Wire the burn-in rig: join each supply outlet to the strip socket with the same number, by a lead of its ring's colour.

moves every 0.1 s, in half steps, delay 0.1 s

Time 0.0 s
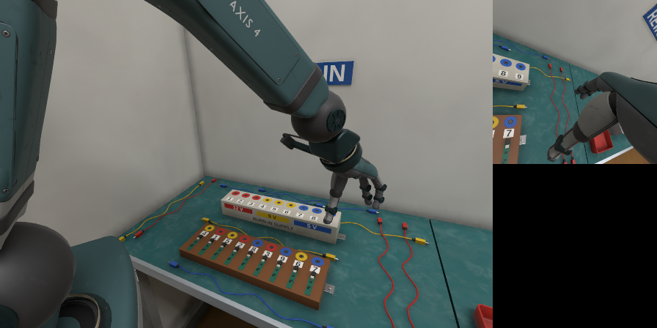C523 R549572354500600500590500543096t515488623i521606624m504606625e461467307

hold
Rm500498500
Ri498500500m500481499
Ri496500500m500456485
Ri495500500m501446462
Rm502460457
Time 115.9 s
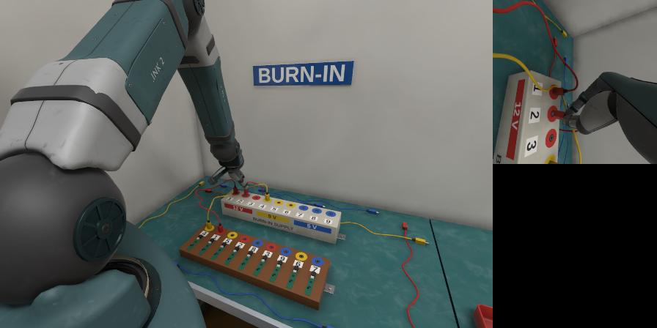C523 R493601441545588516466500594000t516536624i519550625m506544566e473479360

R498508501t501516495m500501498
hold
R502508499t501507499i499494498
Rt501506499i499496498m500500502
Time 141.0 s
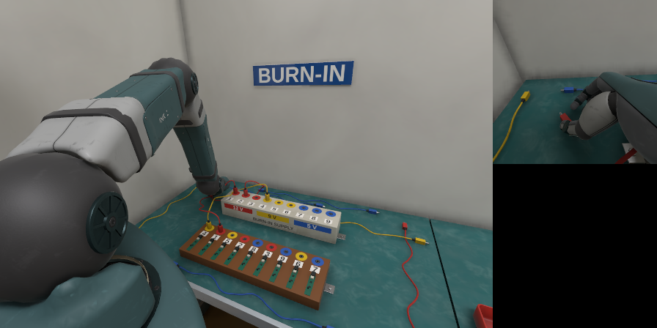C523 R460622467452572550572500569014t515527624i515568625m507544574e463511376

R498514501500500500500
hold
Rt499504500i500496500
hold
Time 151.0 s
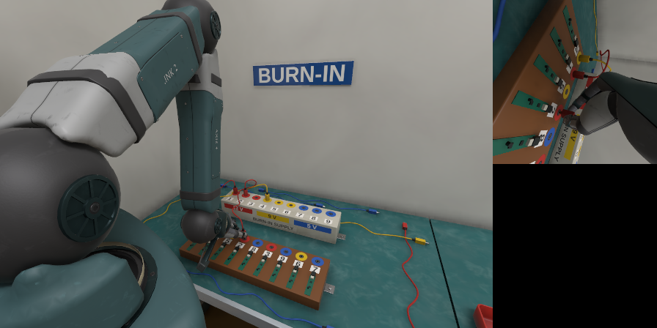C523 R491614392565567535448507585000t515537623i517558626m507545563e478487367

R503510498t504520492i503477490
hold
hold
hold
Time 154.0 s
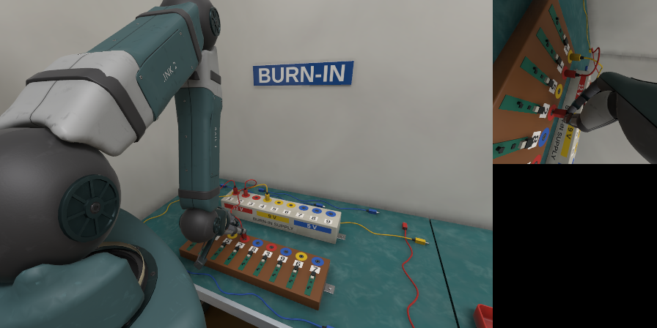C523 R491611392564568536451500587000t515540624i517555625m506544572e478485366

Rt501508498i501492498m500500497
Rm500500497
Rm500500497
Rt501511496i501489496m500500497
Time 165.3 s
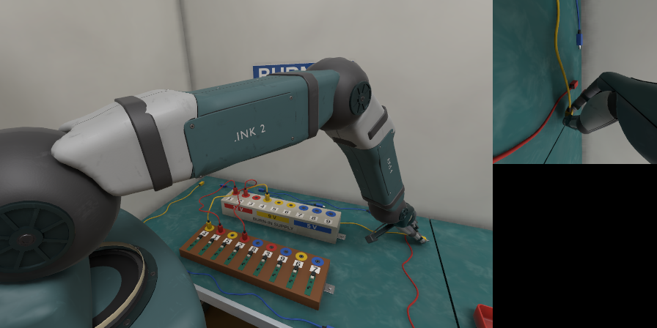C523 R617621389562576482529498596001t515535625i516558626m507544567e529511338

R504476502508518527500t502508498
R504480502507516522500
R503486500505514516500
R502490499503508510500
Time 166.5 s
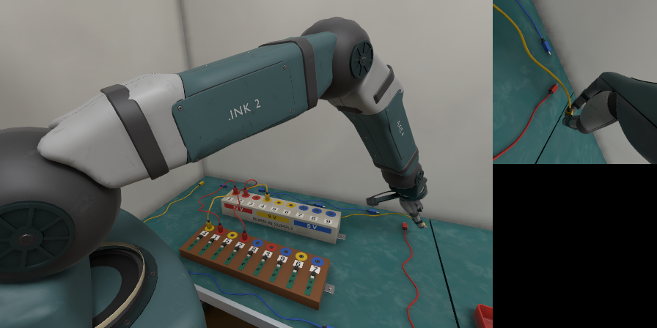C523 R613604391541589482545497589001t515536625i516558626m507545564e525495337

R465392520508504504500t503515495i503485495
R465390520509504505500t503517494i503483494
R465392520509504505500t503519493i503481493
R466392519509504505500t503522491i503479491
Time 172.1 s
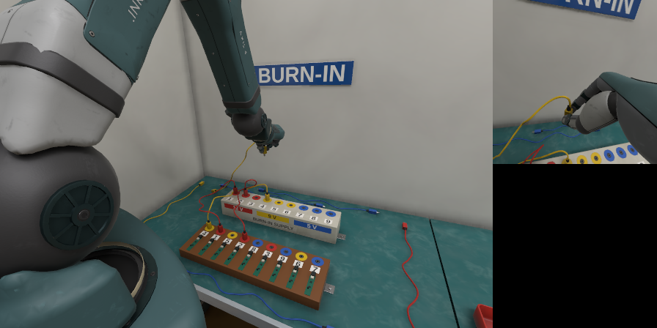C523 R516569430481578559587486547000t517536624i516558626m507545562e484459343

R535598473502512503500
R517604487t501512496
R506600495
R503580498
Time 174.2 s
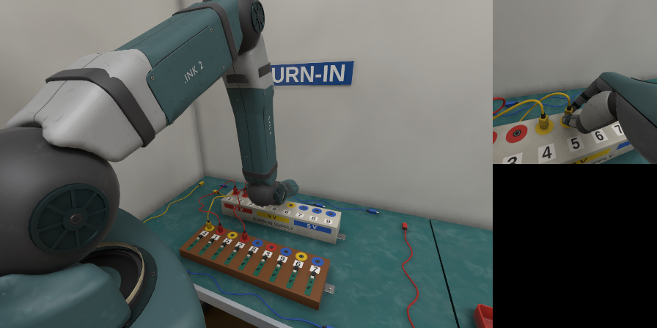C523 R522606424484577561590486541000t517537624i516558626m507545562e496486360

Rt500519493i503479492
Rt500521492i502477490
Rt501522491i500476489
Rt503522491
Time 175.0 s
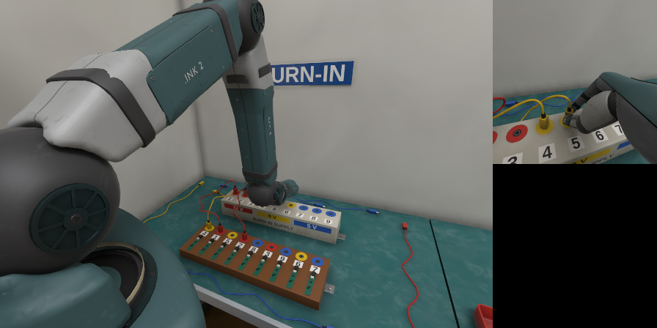C523 R522606425484577561590486541000t515536624i516557626m507545562e496486360

R500506500t504526489i505474488
R499510498t504527488i505473487
R499512498
hold
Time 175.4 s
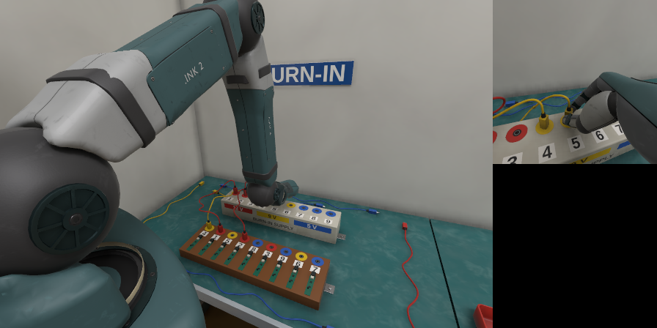C523 R522607424484577562590486541000t516537624i516557626m507545562e496487360

hold
R499506498t502522491i504478490
R499502498t501508497i502491497
Rt500499500i499501500
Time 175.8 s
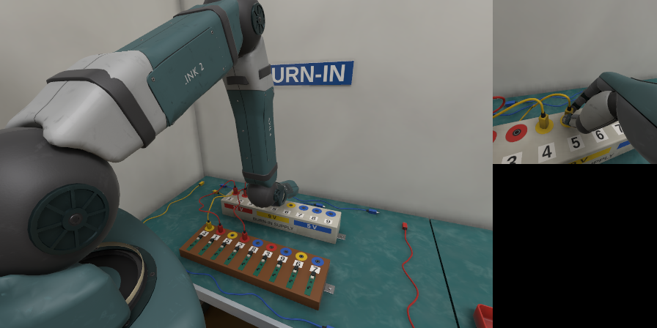C523 R522607424484577562590486541000t517537624i517558626m507545562e496487360

Rt500497500i499502500
R500496500498502504500t500495500i499504500
R501488502496504508500t499494500i499505499m500500502
R501482502493506513500t499496500m500499507
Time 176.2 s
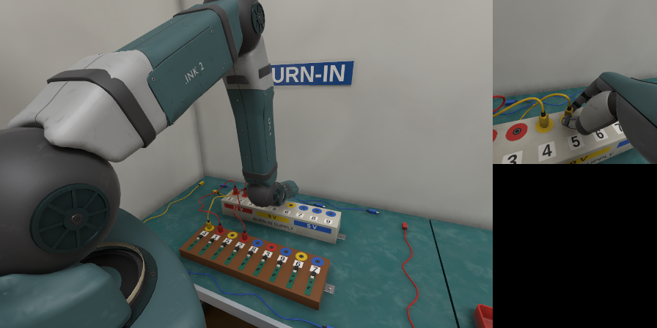C523 R522606424483578561591488541005t516533624i516561626m507545562e496485359

R501480502492508516500i500502499m500499505
R501482502494506512500t499500500m499499507
R501486502496504508500i500499500m499500505
Rm500500505
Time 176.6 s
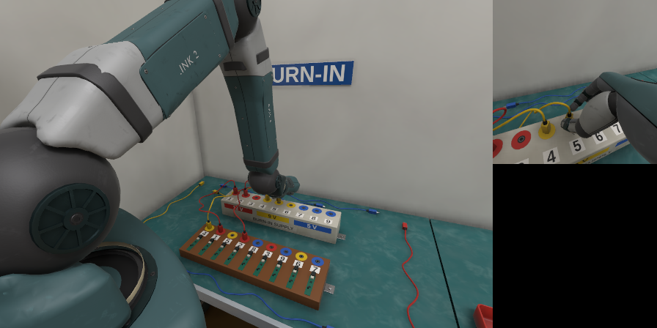C523 R522603425478578558593498537009t515530624i516564625m506543570e494480357

hold
Rm500500502
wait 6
R499502498
R498502497t500504500i500496500
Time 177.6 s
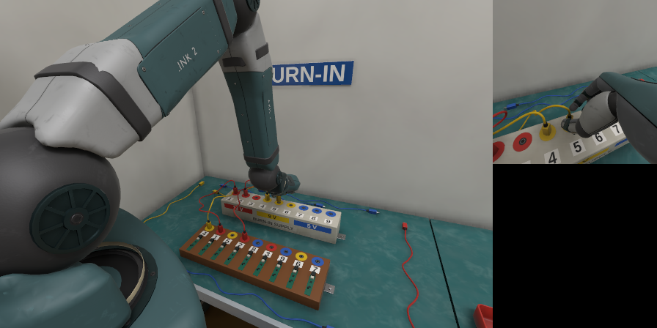C523 R522602425478578558593500536009t515530624i515564625m506543574e494480356

hold
Rt500504500i501495500
Rt500504500i501495500
Rt500504500i501495500
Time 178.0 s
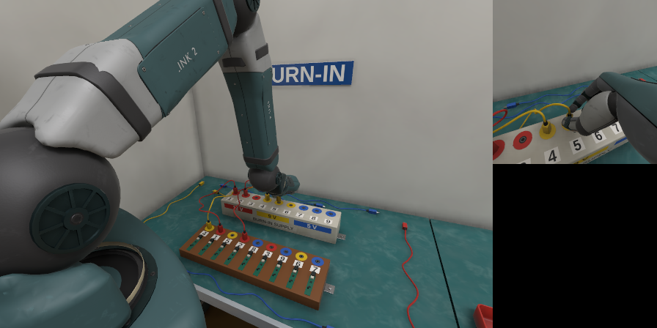C523 R522602424478578558593500536002t515534624i516559625m506543574e494480357

Rt500504500i500495500
Rt500502500i499500500
Rt500504498i500495498m500500499
Rt501508498i502491497m500500497
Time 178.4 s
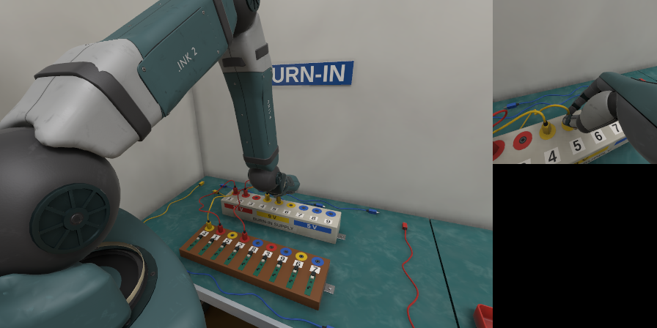C523 R522602424478578558593500536000t515537625i516557626m506543574e494480356

hold
Rm500500497
Rt501508497i501491497m500500497
R500500500m500500497
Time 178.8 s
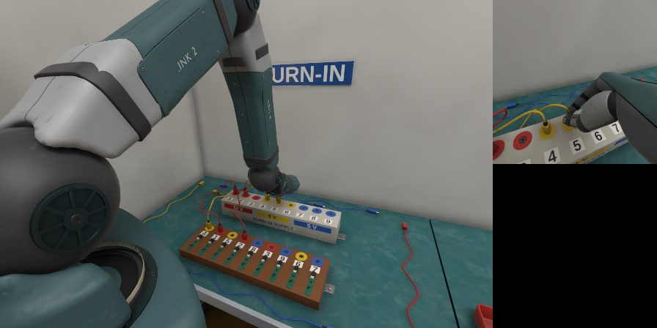C523 R522602424478578558593500536000t515538624i517555625m506544569e494480356

Ri501492497m500500497
R504502502m500500497
R505504504m500500497
R504506502
R501508502t500510497i501491497m500500497
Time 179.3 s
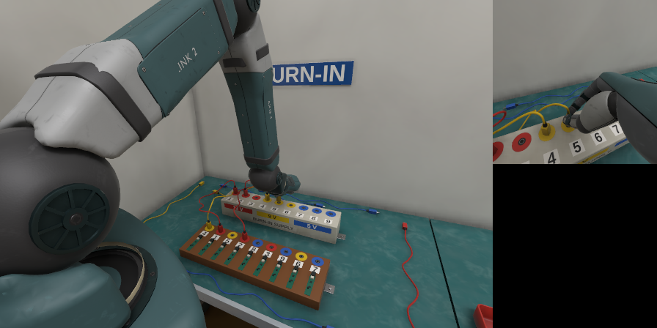C523 R523602425478578558593499536000t516537624i517554625m506544566e495480357

R500508500498500501500t500511496i501489496m500501498
Rt500513496i502487495m500501498
Rt501515495i503486494
Rt501516495i503484494
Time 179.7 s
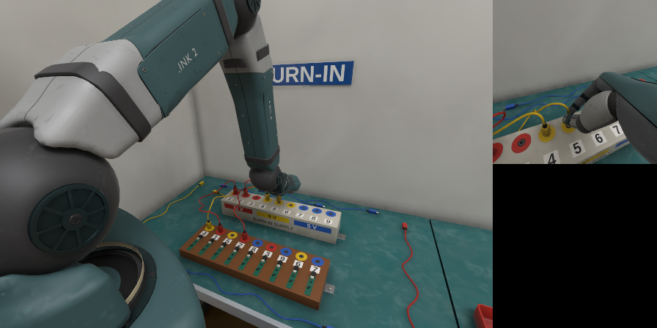C523 R523602425478578558593500536000t516538624i516554625m506545563e495480357

Rt501517494i503483493
R499510498
R499512498
R500512500
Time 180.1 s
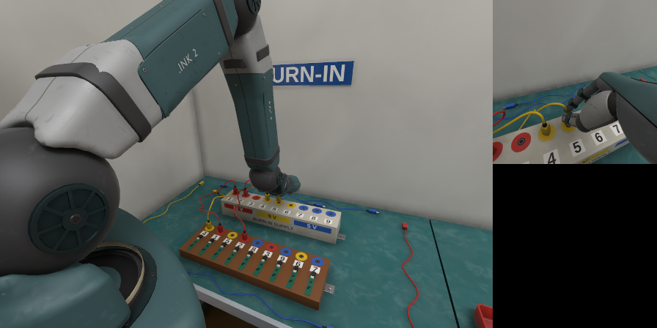C523 R522603425478578558593500536000t519538624i526553626m506545563e495481357

R502512499i493485494
R502514499
R502516499
R500520497498500501500i501482492
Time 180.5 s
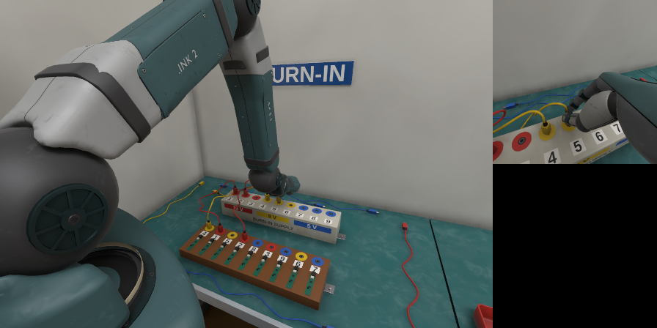C523 R523603425478578558593500536000t517539624i517555626m506545563e495481357

R499518498
hold
hold
R499506498
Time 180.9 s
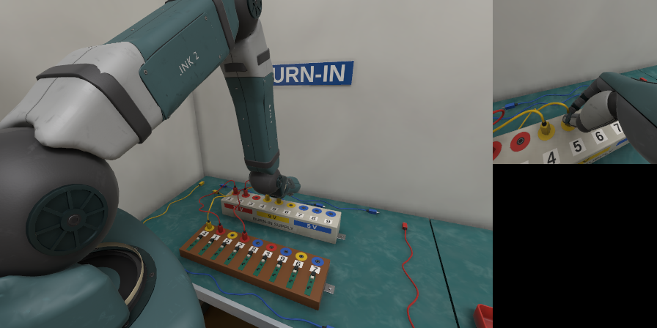C523 R523604425478578559593499536000t517538624i517554626m506545563e495482357

R497496500t500517494
R497496500t500511496i502489495m500500502
Rt500499499i500501499m500500504
Rt500491500i499509499m500498508
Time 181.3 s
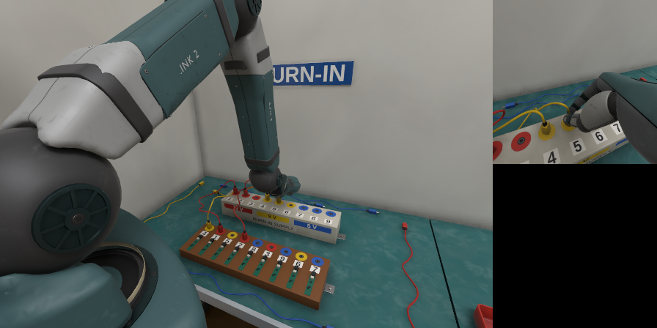C523 R522603425478578558593500536000t516539624i517556626m506545565e495481357

R502498499t499490501i498510500m500499508
Rt499491501i498509500
Rt500496500i499504500
Rt500499500i500501500m500500502
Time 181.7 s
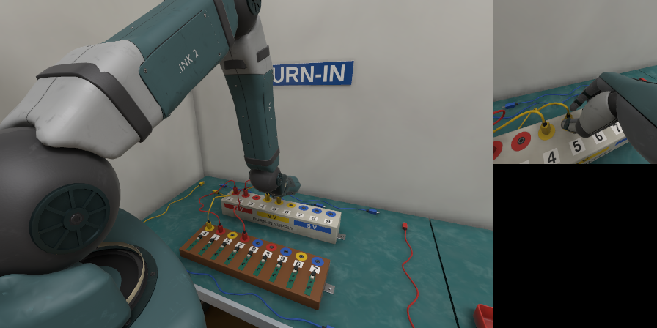C523 R523603425478578558593500536011t515529624i515565625m506544573e495481357

R500496497i500499500
R503480488500502500500
R508460478500504500500t500498500i500502500
R510440474500504500500
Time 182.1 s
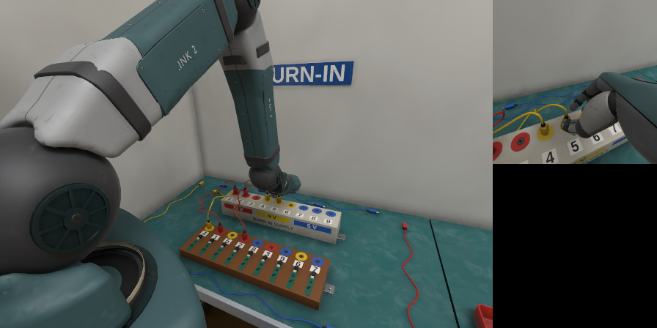C523 R523599422478578558594500535011t515528625i515565625m506543574e494477354

R508428474500504500500
R505412484501504502500
R496400498501502502500
R473408521503494500500
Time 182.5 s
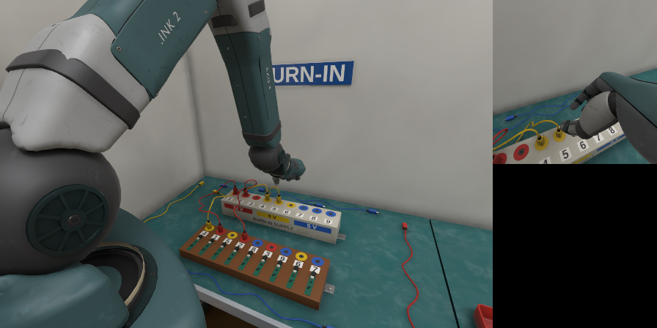C523 R524581419479578559595500532014t515527624i515567625m506543574e489463344

R448426540503488500500
R430450557501484502500
R420470567501482502500
R416484571503480500500
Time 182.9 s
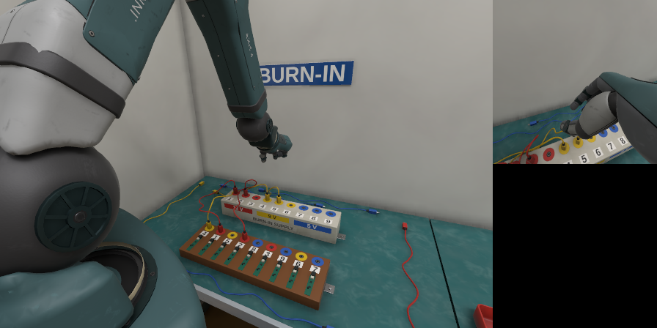C523 R511569430473577558591500542014t515527624i515567625m506543574e481457341

R411490571504480502500
R411498571504482502500
R413508570502482503500
R414520569501482502500
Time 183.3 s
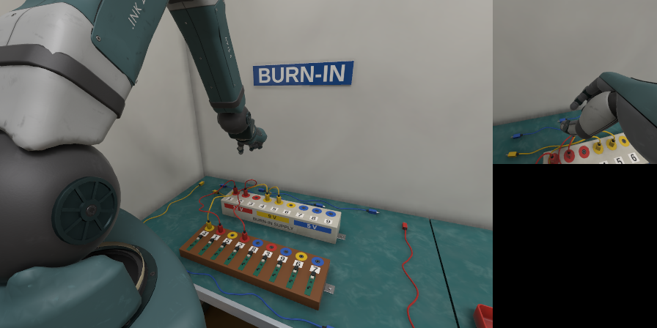C523 R493569444464576555584500554014t515527624i515567625m506543574e474460348

R416530568503484500500
R418542564504486502500
R423552560502486503500
R426560558502488503500
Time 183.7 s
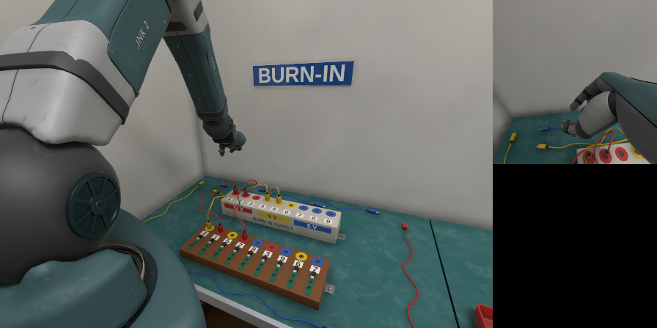C523 R476577458458574552578500563014t515527624i515567625m506543574e469470358

R435568553504490502500
R451584538504492502500
R470598523
R487600510
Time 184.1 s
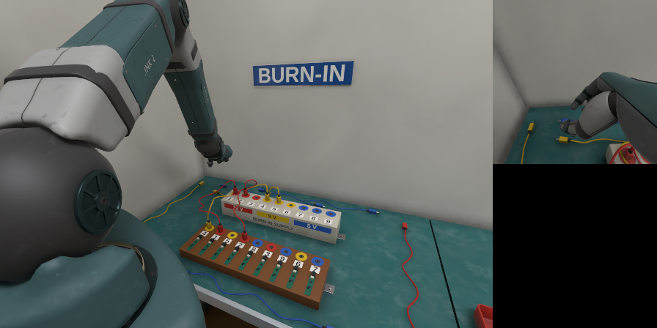C523 R465594467454573550574500568014t515527624i515567625m506543574e465486369

R497594502501500502500
R502578499
R503564498
R503552498
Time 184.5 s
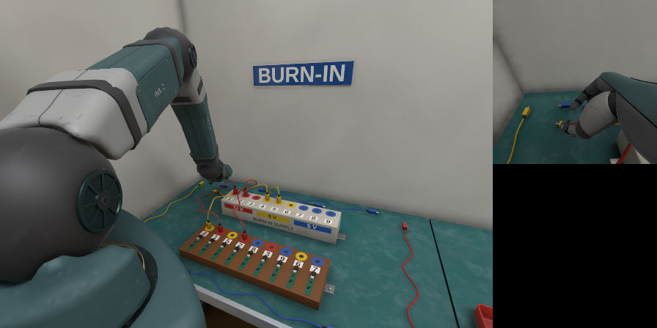C523 R464611467453573550574501568014t515527624i515567625m506543574e465500374

R502546499
R502528499
R502510499
hold
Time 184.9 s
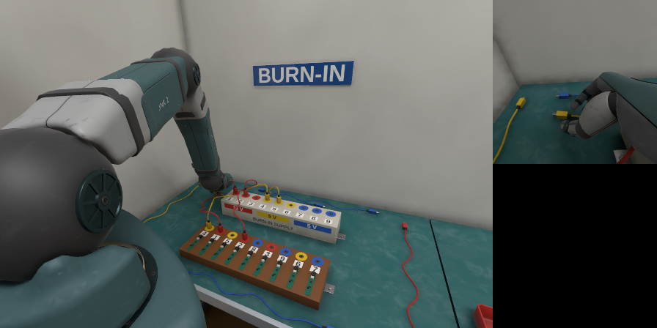C523 R464618467453572551574500568014t515527624i515567625m506543574e466505376

hold
hold
hold
R499508516
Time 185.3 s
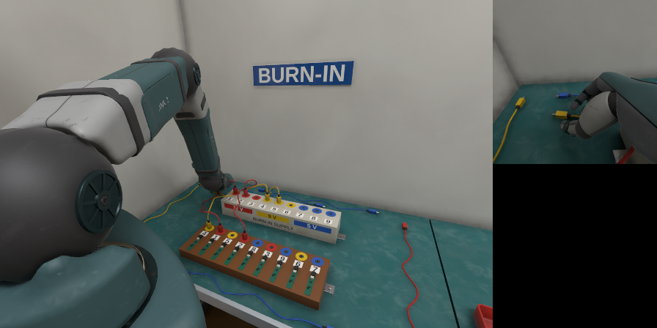C523 R464618467453573551574500568014t515527624i515567625m506543574e466505376

R498516530
R496522531
R497524522
R500522513
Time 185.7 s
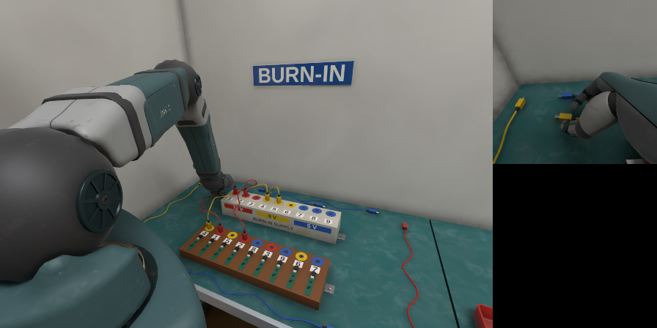C523 R464622472453572550573501568014t515527624i515567625m506543574e465512377

R501520504
R500514500
R502506499502500499500
Rt500505500i500496500
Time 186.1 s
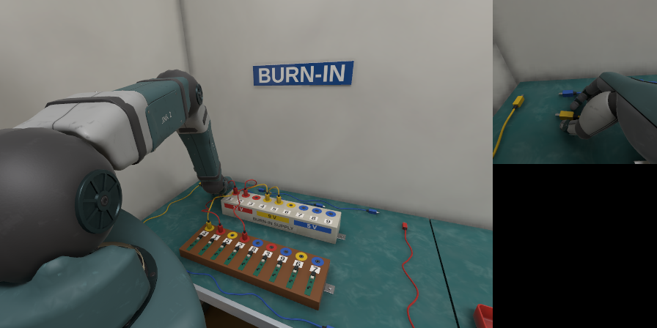C523 R464624473453572551573500568014t516527624i515567625m506543574e465515377

R500506500500500500500t499505500
Rt499506500i500495500
Rt499505500i500494500
Rt499505500i500494500
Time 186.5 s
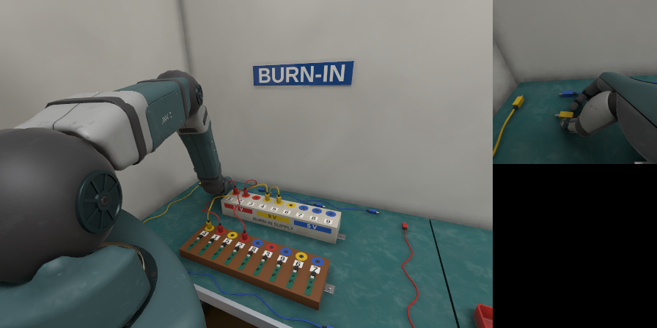C523 R464624473453572551573500568008t516531625i515565626m506543574e465515377

R499506498t499506500i501493500
Rt499506499i501491499
R496506498t499506499i501490499
R497506500t499503499i500494499
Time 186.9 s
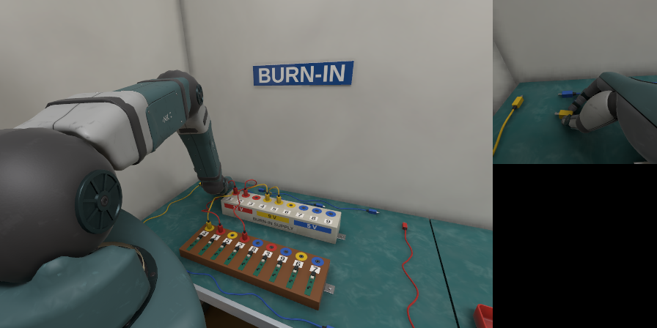C523 R464624473453572551573500568001t516536625i516560627m506543574e465515377

Rt500506498i501492497m500500499
Rt500511496i502488495m500500497
R499506498t500515495i502485494
R500502500498498497500m500500497
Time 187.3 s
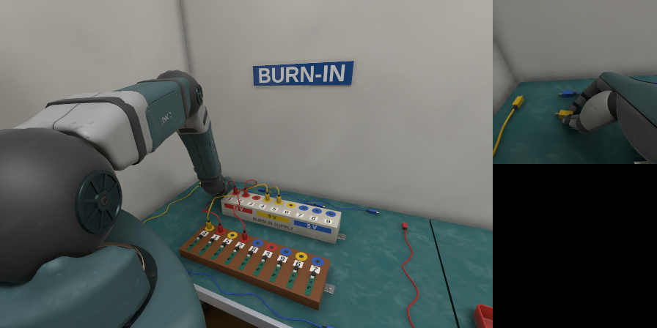C523 R464624473453572551573500568000t516536624i516558626m506544572e465515377

R498496501493494491500m500500497
R498490501488488484500m500500497
R498480504484484479500t500512496i502488496m500500497
R499474506483480478500t500508498i501492498m500500497
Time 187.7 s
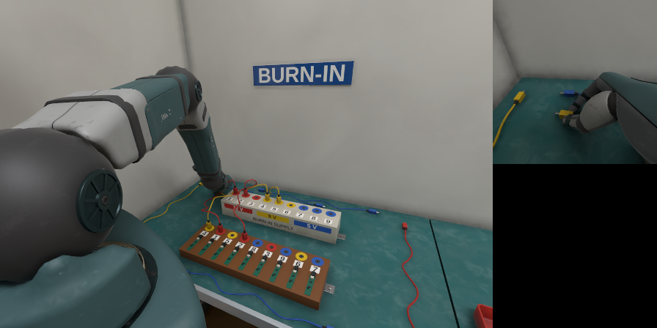C523 R463623473457580541568498574000t516536624i516558626m507544569e465512377

R498474504483478478500t500507498i501493498m500500497
R498476504483478478500m500500497
R496476505481478479500m500501498
R498480504484480482500
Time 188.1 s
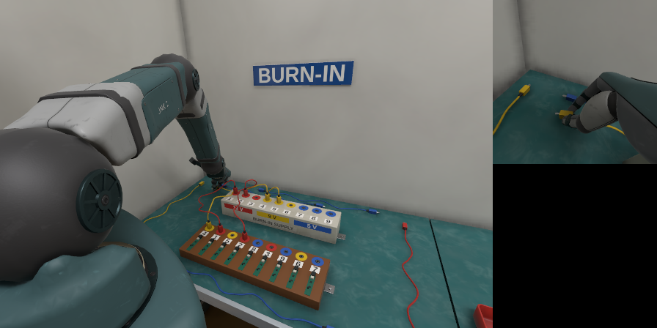C523 R463618474465591524555499584000t516536625i516558626m507544565e464507376

R498486501489484486500
R498490501494490492500
hold
hold
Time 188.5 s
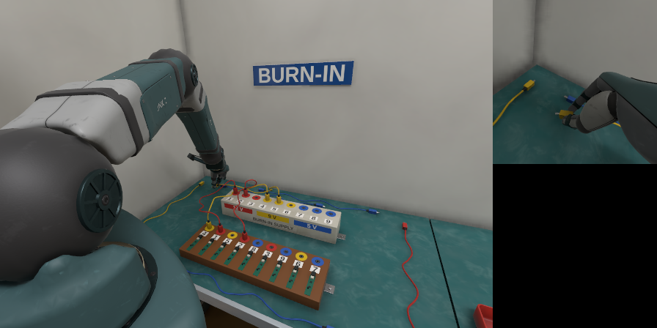C523 R463616474470594516548500588001t516536625i516558626m507545565e464505376

hold
hold
R500482500501494494500t501509497i502492497
R500458500503488490500t501511496i502489496
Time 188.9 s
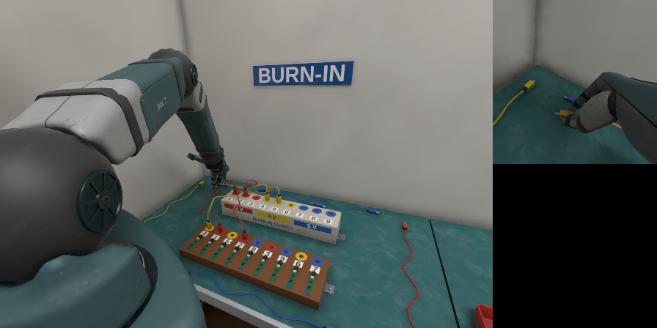C523 R463615474471594516546499589001t516536625i516558626m507545565e464504376

R499430496503484485500m500500499
R501410489505478481500
R503400475506474475500t501512496i502488496m500500498
R507398459506474475500
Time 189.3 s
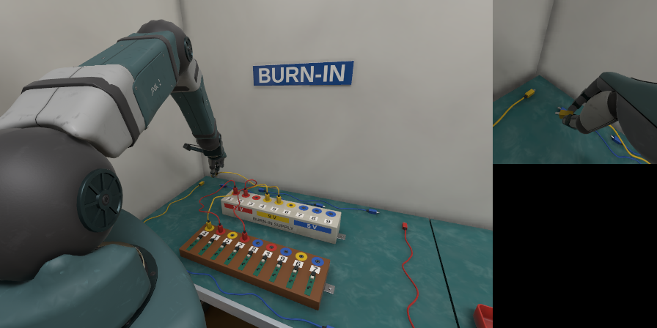C523 R464598471482597516532490594000t516536624i516558626m507545564e464489371

R508400451506476475500t501514495i502486495
R510404447505476474500t502517494i502484494
R510418447504478476500t502519493i503482493
R508432448504482479500t502521492i504480492
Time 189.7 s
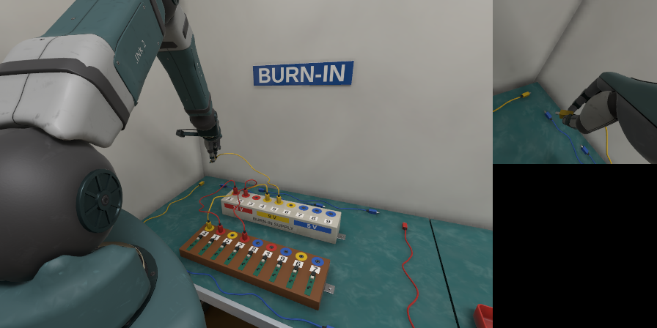C523 R467578460497598519513481597000t516537624i516558626m507545563e463470359

R508454455502486483500t503522491i504477490
R509470460502490486500
R511478449503490485500t503519493i500480492
R514478431504488482500t503512496i501487495
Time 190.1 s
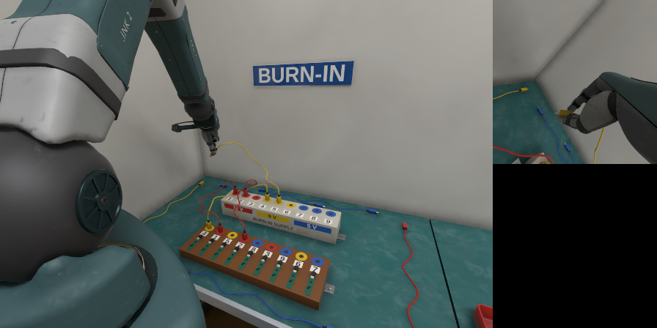C523 R469570451507597522501478597000t516537624i516558626m507545563e463461350

R520480408504484476500t502510497i502489497
R523486396504482472500t501512496i502488496
R525490392504482469500t501514495i502486495
R525492392504484469500t501516494i502483494
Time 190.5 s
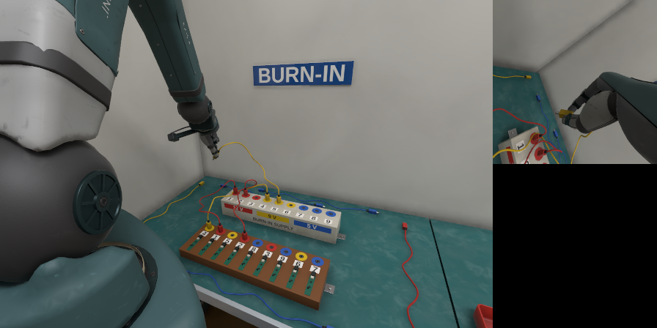C523 R474566430523593528485475596000t517537624i516558626m507545563e464451338

R525498392502486470500t501519493i503482493
R525504395501488472500t502521492i504480492
R521510413490490477500t502522491i504478490
R517512434475490484500i503477490
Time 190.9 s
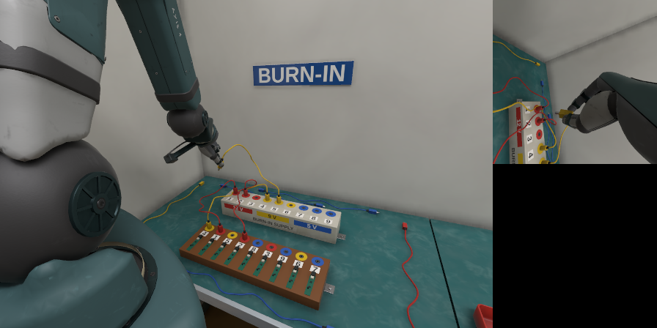C523 R479566409538587530471480594000t516537624i519558626m507545563e464446327

R515520448467490487500
R514532453467488487500t504522491
R510556464472482484500t504519493i500481492
R507578477481478482500t504517494i500483493
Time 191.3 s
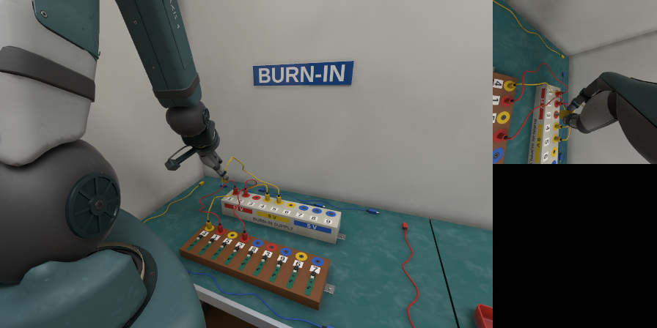C523 R482574398545588515461504592000t516537624i517558626m507545563e465446327

R503596488494478479500t503511497i500489497
R501604494505480481500i502490497
R499600496519488485500t501512496i502488496
R499590496528496491500t501514495i502486495
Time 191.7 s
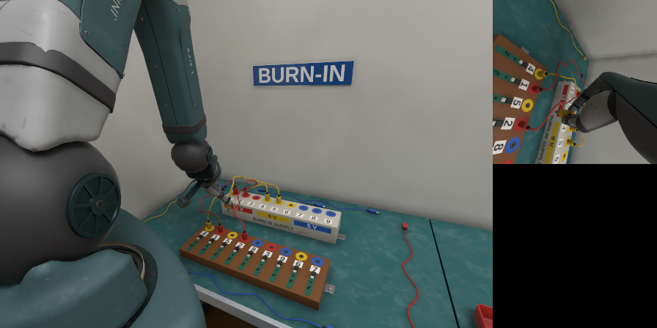C523 R482594397554581524450508586000t517537625i516558626m507545563e469460349

R498566494535498493500t501516494i502484494
R498544494535500493500t501519493i503482493
R498534497529500495500t502520492i504480492
R499530498518500497500t502522490i504478490
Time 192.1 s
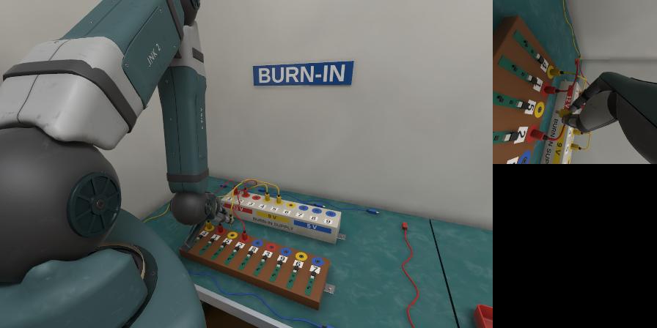C523 R482605397558570542450490586000t517537624i516558626m507545563e472481365

R500520500t501519493i503480492
Rt501512496i499486495
Rt501510497i498489496
hold
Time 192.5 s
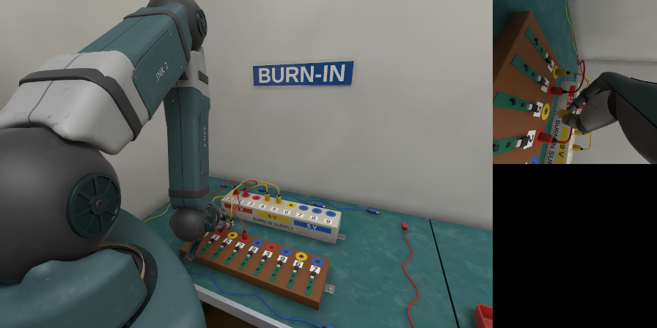C523 R482608397558569544449488585000t517536625i516558626m507545563e472485368

Ri501489496
hold
hold
R497506500495494491500
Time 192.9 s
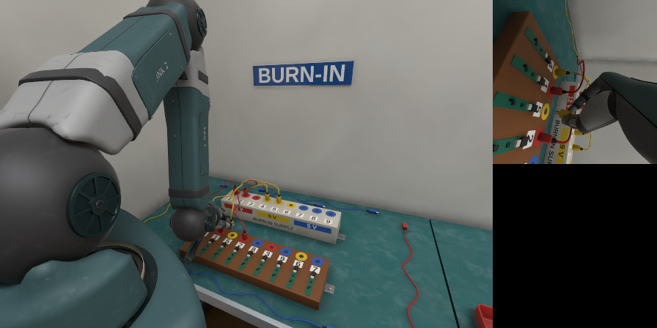C523 R482608397558569544449488585000t517536625i516558626m507545563e472485368

R497514500492488483500
R498520501493492488500
R500520500
R500518500
